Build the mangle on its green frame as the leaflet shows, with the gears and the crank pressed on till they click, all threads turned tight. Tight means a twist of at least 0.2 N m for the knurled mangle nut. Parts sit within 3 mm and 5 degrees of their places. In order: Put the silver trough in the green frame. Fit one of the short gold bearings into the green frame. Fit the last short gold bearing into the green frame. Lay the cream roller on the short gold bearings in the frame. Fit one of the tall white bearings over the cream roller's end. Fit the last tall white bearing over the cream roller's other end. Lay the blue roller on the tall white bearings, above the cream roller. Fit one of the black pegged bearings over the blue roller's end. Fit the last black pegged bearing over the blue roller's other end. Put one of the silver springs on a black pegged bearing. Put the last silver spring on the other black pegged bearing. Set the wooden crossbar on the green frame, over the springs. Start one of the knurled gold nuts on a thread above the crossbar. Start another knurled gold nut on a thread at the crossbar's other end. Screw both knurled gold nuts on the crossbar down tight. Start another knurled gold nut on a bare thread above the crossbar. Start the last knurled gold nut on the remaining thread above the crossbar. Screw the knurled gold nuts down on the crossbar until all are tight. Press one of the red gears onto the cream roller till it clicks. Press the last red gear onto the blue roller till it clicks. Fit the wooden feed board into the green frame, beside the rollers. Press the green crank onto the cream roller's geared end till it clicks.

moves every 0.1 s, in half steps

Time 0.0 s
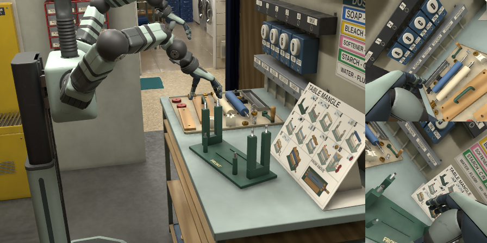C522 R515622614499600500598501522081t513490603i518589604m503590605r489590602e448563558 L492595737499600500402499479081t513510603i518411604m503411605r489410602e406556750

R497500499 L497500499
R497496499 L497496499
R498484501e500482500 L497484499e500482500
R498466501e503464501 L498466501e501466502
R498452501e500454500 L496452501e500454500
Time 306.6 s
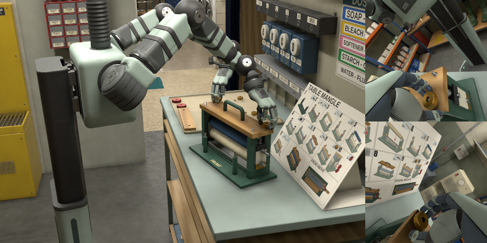C522 R563636580498600497553499415035t513517604i520565605m505564605r492534551e503546576 L529636646495600497543505590035t511484604i520436605m505436605r492465550e480560671

Ri500499500r500500504 Lt501501500r500501504
Rm500499500r500500503 Lr500501504
R499500498500488500500 L497502499500488500500r500501503
R499500498500474500500 L497502499500474500500
R495500497500466500500 L498500501500468500500
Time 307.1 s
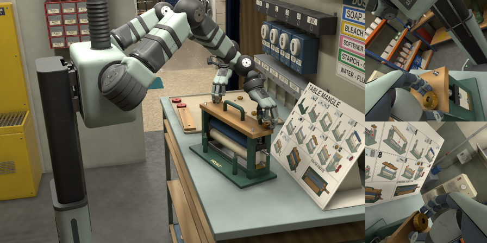C522 R564636579498600497561499421036t513515604i520564605m505564605r492534555e503544575 L529636646495600496535505594036t512485604i520436605m505436605r492466555e479558672

R496500499500464500500 L498500501500466500500
R497502499500464500500 L497500499500464500500
R499502498502466499500 L498500501500464500500
R497502499502466499500 L498500501500466500500e475486522
R497500499500466500500 L497500499499466498500
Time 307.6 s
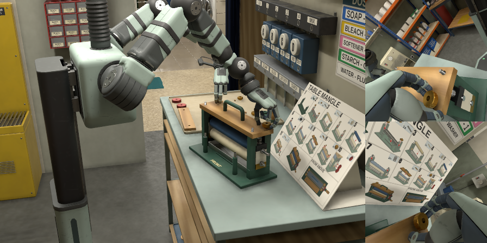C522 R563636579499600497583499444036t513515604i520564605m505564605r492534555e501539570 L529636646496600495503505600036t512485604i520436605m505436605r492466555e473554677

R497500499499464498500 L497500499499466498500
R497500499499464498500 L498500501500466500500
R499502496500466500500 L497502499500466500500
R499502496500466500500 L497502499500464500500
R499500498502466499500 L497500499500464500500
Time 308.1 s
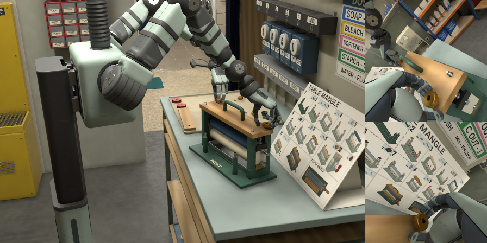C522 R563636579500600496597499474036t513515604i520564605m505564605r492534555e500535564 L529636646498600494471505596036t512485604i520436605m505436605r492466555e467550680

R497500499500464500500 L498500501500466500500
R497500499500464500500 L497500499499466498500
R497500499500466500500 L497500499499466498500
R497502499500466500500 L497500499500466500500
R499502498502466499500 L498502501500466500500
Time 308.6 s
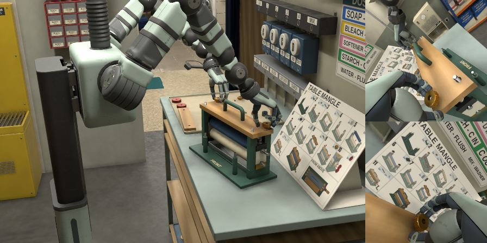C522 R563636579501600497600499503036t513515604i520564605m505564605r492534555e501532556 L528636646500600494445505583036t512485604i520436605m505436605r492466555e461546682

R499500498502464499500 L497502499500466500500
R499500496500464500500 L497500499500466500500
R497500499500466500500 L497500499500466500500
R497500499500466500500 L497500499499466498500
R497502499500464500500 L497500499499466498500
